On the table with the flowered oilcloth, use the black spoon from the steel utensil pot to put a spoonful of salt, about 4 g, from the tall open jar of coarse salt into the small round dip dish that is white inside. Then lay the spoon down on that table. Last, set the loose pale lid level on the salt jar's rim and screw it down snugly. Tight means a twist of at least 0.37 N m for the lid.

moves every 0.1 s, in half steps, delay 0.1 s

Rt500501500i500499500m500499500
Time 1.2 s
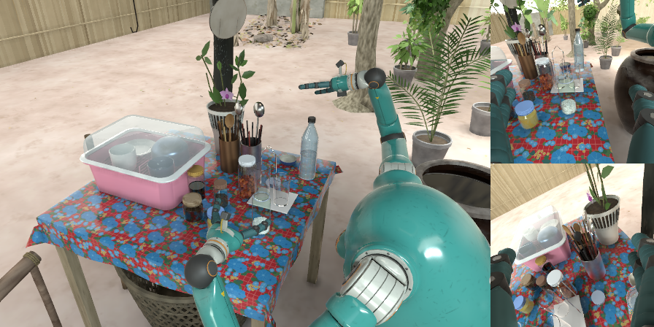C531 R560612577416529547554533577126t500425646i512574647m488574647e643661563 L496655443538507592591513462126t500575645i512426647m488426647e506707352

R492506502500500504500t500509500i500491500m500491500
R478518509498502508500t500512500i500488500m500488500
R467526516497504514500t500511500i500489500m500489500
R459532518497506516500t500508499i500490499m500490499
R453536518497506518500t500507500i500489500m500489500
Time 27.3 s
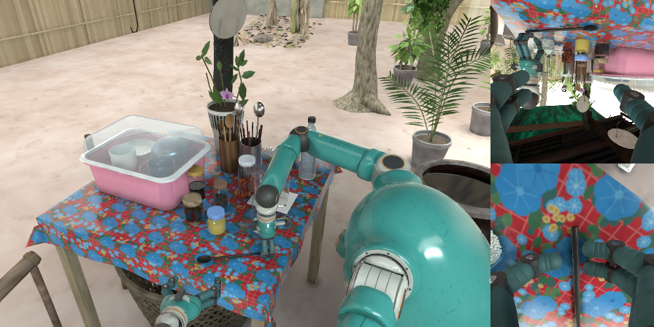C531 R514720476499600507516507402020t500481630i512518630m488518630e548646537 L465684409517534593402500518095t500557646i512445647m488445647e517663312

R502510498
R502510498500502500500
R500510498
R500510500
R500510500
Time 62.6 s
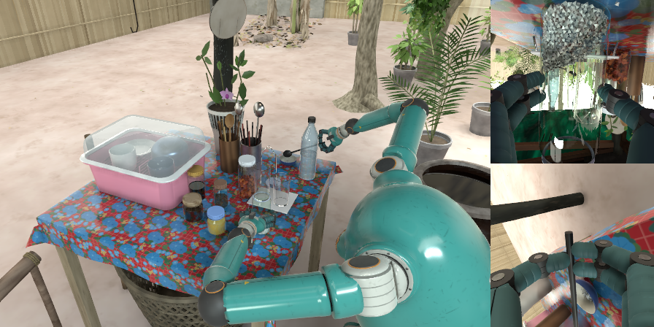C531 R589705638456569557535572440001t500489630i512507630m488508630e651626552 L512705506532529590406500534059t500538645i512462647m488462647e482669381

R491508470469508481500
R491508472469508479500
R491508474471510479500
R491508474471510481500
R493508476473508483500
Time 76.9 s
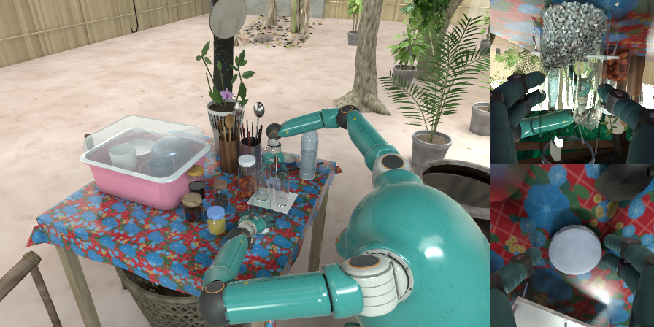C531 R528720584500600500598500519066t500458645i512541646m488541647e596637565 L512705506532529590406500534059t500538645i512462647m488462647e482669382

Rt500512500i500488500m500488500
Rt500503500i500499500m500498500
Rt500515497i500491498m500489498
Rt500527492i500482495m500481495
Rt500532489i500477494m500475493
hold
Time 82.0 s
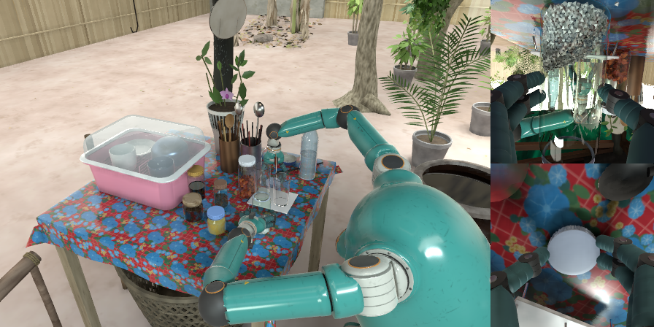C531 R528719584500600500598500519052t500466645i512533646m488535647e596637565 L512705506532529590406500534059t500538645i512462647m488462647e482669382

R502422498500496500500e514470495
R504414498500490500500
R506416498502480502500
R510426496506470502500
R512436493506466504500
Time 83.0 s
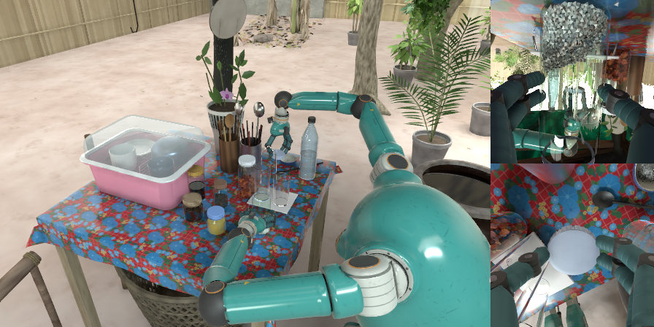C531 R532682583493600506580502560052t500466645i512533646m488535647e608627563 L512705506532529590406500534059t500538645i512462647m488462647e482670382

R512446493506464504500
R510446496506464504500
R510446496504464504500
R510446496504464504500
R510446496506464504500e514486495
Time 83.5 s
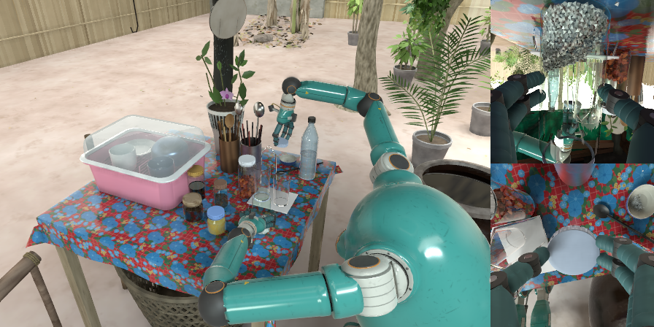C531 R535666581486599508552500585052t500466645i512533646m488535647e615624563 L512705506532529590406500534059t500538645i512462647m488462647e482669382

R510448494506466504500
R510450490504466504500
R505456486504464502500
R501462480504464502500
R497472472504464500500
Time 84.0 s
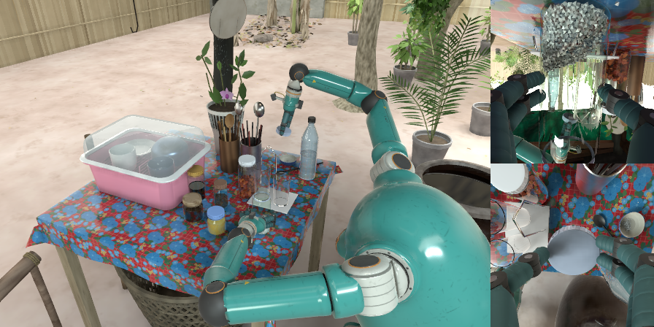C531 R536654579481598508524497597052t500466645i512533646m488535647e617622562 L512705506532529590406500534059t500538645i512462647m488462647e482670382

R492478464504464500500
R488484459504464498500
R486494453504464498500
R481500447502464496500
R479504443502464496500
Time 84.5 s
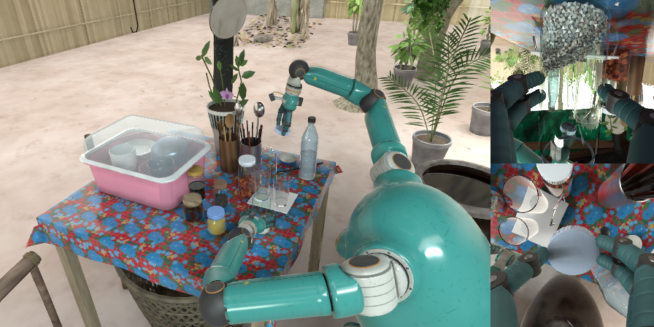C531 R534650567480598505490493599052t500466645i512533646m488535647e615621561 L512705506532529590406500534059t500538645i512462647m488462647e482670382

R477504441502464496500e478488495
R477504441502464496500e476486493
R479504441502464496500
R479506441502464496500
R477506441504464496500
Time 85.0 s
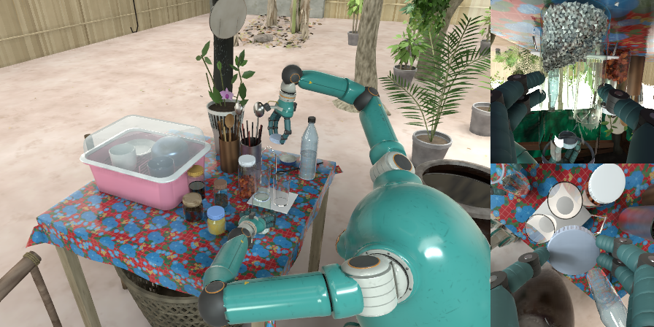C531 R528651551483599501457492590052t500466645i512533646m488535647e609618560 L512705506532529590406500534059t500538645i512462647m488462647e482669382

R477506441504464496500
R477504441502464496500
R479504443502464496500
R479508443502464496500e463486488
R479510445502464496500
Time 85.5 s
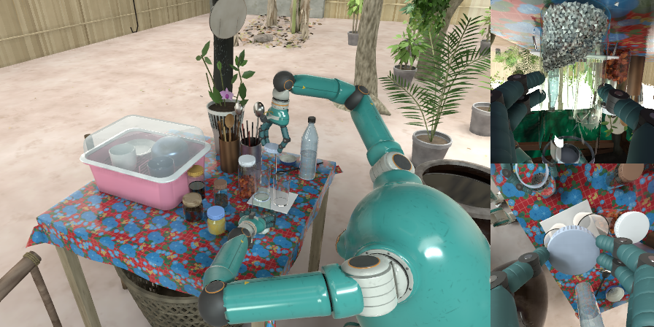C531 R522652535488599499429492570052t500466645i512533646m488535647e599616558 L512705506532529590406500534059t500538645i512462647m488462647e482669382

R482510449502464496500
R482512455502464496500
R482514457502464496500
R484516461504464496500
R486518463504464496500
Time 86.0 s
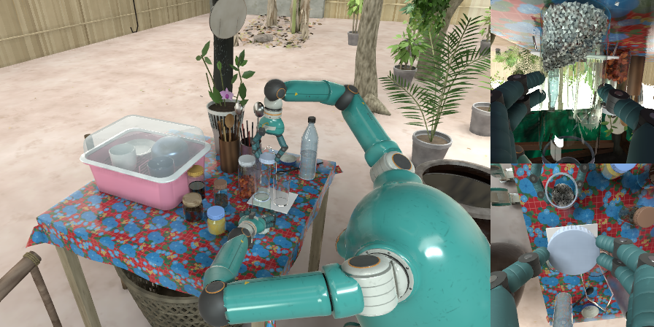C531 R517656522493600497409494541052t500466645i512533646m488535647e588614555 L512705506532529590406500534059t500538645i512462647m488462647e482670382

R486520465502464496500
R486522467502464496500e471500487
R487522469502464496500
R487520469502466498500
R487518473502468498500
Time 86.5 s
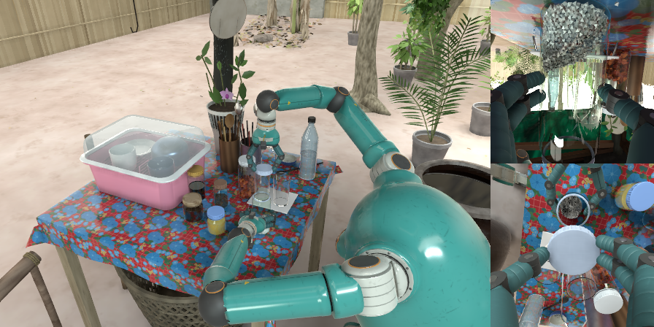C531 R513662512498600498400498505052t500466645i512533646m488535647e578615551 L512705506532529590406500534059t500538645i512462647m488462647e482669382

R489516474504472496500
R491514478504476496500
R493512482502482498500
R498506490500490500500
R500502498
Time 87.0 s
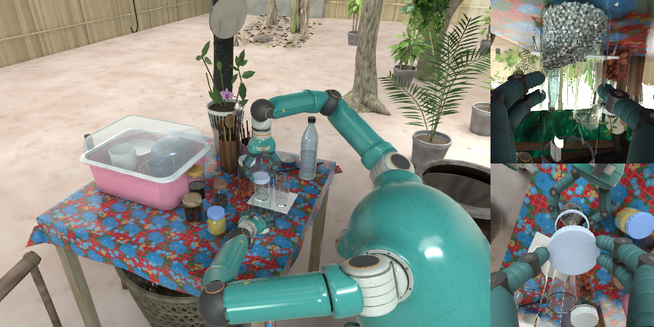C531 R511665507500600500401500486052t500466645i512533646m488535647e573616549 L512705506532529590406500534059t500538645i512462647m488462647e482669382

hold
hold
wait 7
R502514500
R502528498
R502538498e500508504
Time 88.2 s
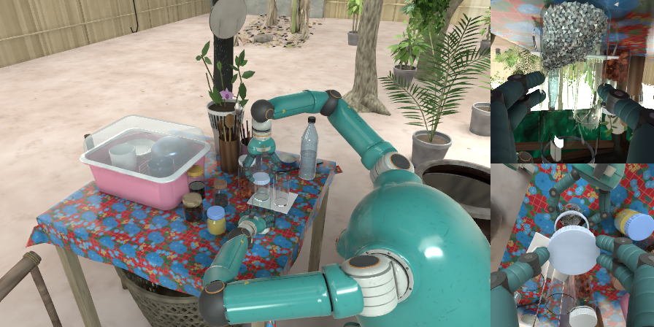C531 R512666506500600500401500485052t500466645i512533646m488535647e573617549 L512705506532529590406500534059t500538645i512462647m488462647e482669382

R502538498
R504534498
R504528498
R502516498
hold
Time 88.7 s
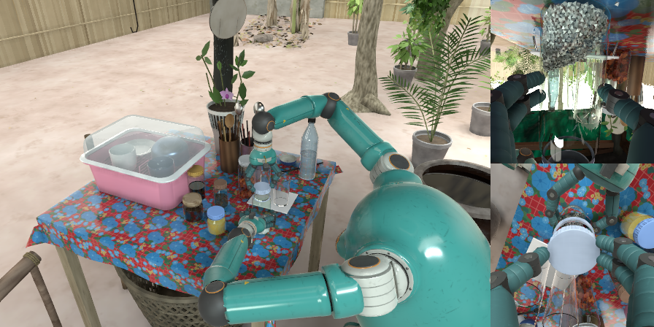C531 R512676506500600500401500485052t500466645i512533646m488535647e573620550 L512705506532529590406500534059t500538645i512462647m488462647e482669382

hold
R500500500
hold
R500502500
R500504500
R500506500
R500506500
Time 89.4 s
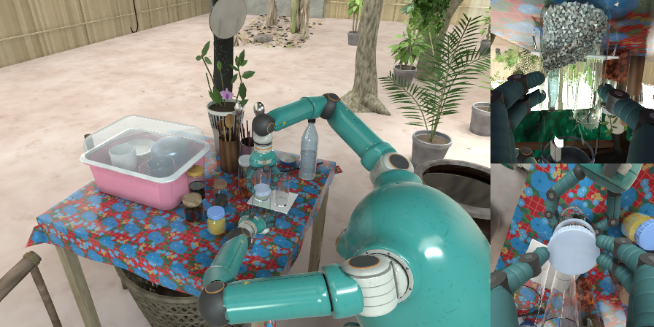C531 R512677506500600500401500485052t500466645i512533646m488535647e572620550 L512705506532529590406500534059t500538645i512462647m488462647e482669382

R500506500
R500506500t500530490m500473492
R500506500
R500506500
hold
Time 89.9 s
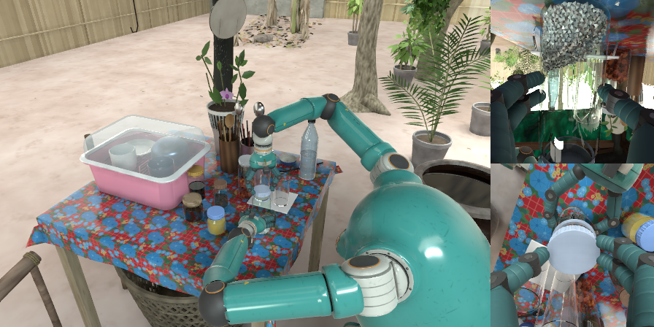C531 R512678506500600500401500485052t500466645i512533646m488535647e572621551 L512705506532529590406500534059t500538645i512462647m488462647e482669382

hold
R500504500
R500502502
hold
R500500500
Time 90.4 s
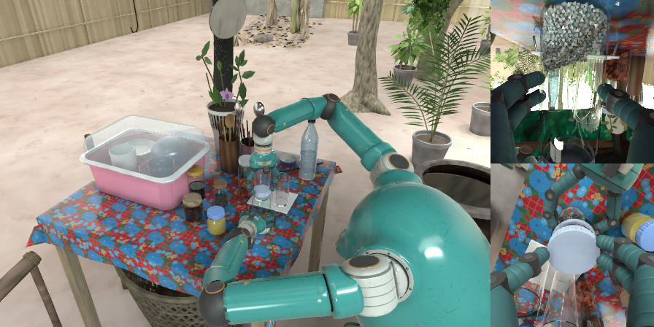C531 R512678506500600500401500485052t500466645i512533646m488535647e573621551 L512705506532529590406500534059t500538645i512462647m488462647e482670382

R502500498
hold
R500498498
hold
R498502498
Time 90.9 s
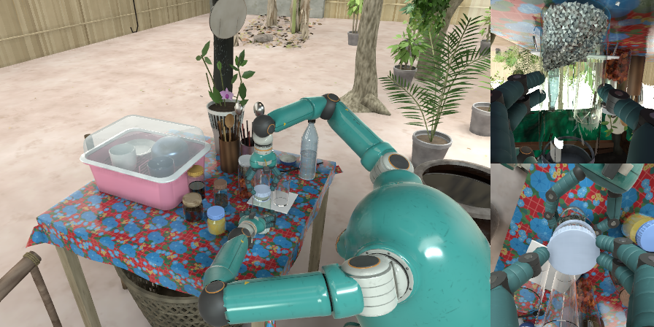C531 R513678505500600500401500485052t500466645i512533646m488535647e572621551 L512705506532529590406500534059t500538645i512462647m488462647e482669382

R498504500
R498506500
R500506500
R500506502
R502504502 L500500500
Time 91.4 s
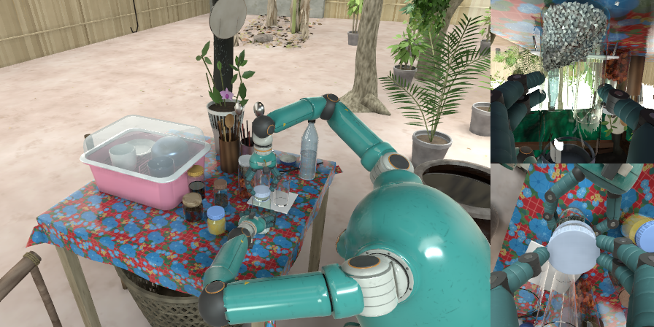C531 R512678505500600500401500485052t500466645i512533646m488535647e572621551 L512705506532529590406500534059t500538645i512462647m488462647e482670382

R500502502
R498502502
hold
R498504500
R498506500
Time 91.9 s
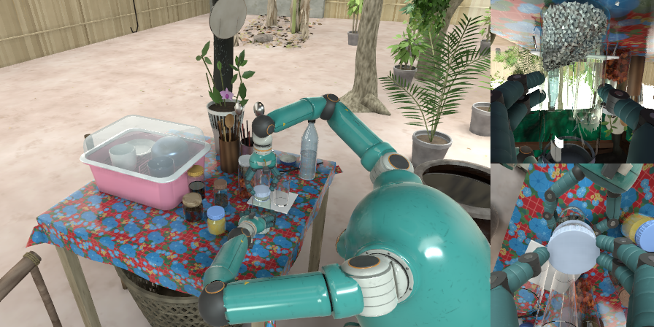C531 R512678506500600500401500485052t500466645i512533646m488535647e572621551 L512705506532529590406500534059t500538645i512462647m488462647e482670382

hold
hold
R500502504
hold
R500504502
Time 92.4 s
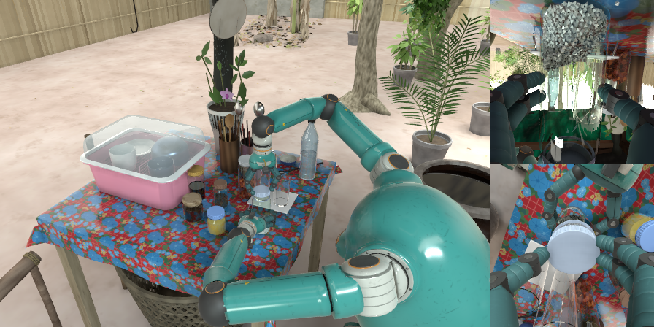C531 R512678506500600500401500485052t500466645i512533646m488535647e572621551 L512705506532529590406501534059t500538645i512462647m488462647e482670382

R500506500
hold
R500506500
hold
R500506502498500500500
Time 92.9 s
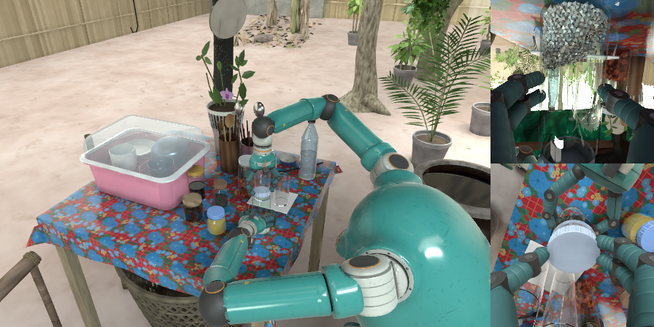C531 R512679506500600500401500485052t500466645i512533646m488535647e572621551 L512705506532529590406500534059t500538645i512462647m488462647e482670382

R500506502
R500506500498500500500
R500506500498500502500
R500506500496500502500
hold
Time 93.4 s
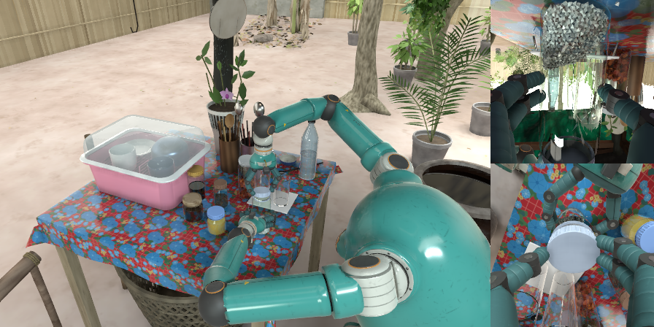C531 R512679506498600497401498485052t500466645i512533646m488535647e573622552 L512705506532529590406500534059t500538645i512462647m488462647e482670382

hold
R500504500
hold
R500504500500498500500
hold
R498500502
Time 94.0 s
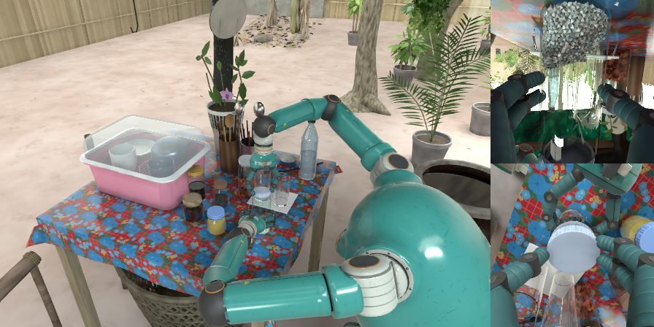C531 R512679506498600496401498485052t500466645i512533646m488535647e574622552 L512705506532529590406500534059t500538645i512462647m488462647e482669382

R500502502
R502500500
R502498498
R502500498
R500502498
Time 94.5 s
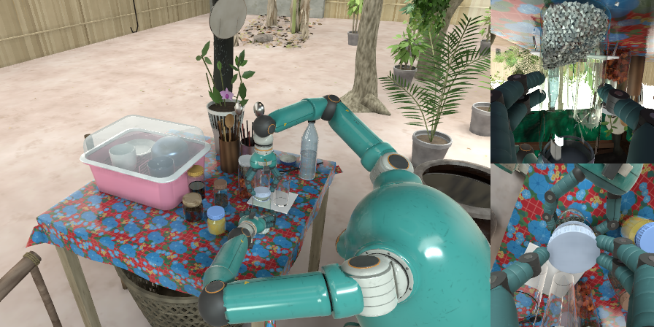C531 R512679506499600496401498484052t500466645i512533646m488535647e574622552 L512705506532529590406500534059t500538645i512462647m488462647e482669382

R500504500
R500506500
R500506500
R500506500
hold
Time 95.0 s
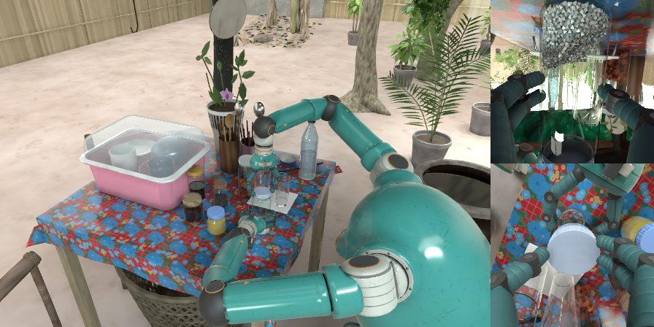C531 R512680506498600496401498484052t500466645i512533646m488535646e574623552 L512705506532529590406500534059t500538645i512462646m488462647e482669382

R500506500
R500506498500500498500
R500506500502500498500
R500506500502500498500
R500506500502500496500
